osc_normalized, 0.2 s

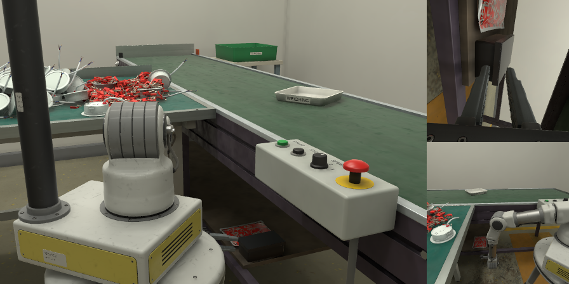R 540 6 56, 68 -68 -27, 19 -19 96, 24. Camera -644 -438 769, 88 38 -29, 39 -92 0

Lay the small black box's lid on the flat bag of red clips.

[0.045, -0.052, -0.039, -0.046, -0.052, 0.003, 0.39]
